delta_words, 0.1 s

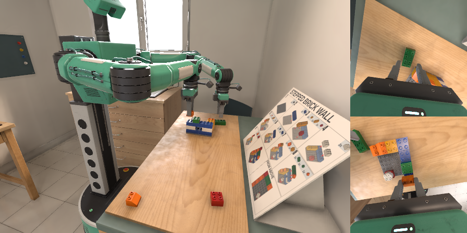R 71 284 766, 0 100 0, -33 0 -95, 31. L 246 333 863, -1 100 -1, -4 -1 -100, 44. Base. Camera 406, 0 37 93, 100 1 0

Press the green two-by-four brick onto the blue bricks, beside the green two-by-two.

R left 1 down 3 near 1 tipaway 0 close 9 L right 3 down 11 away 3 cw 5 B500500500
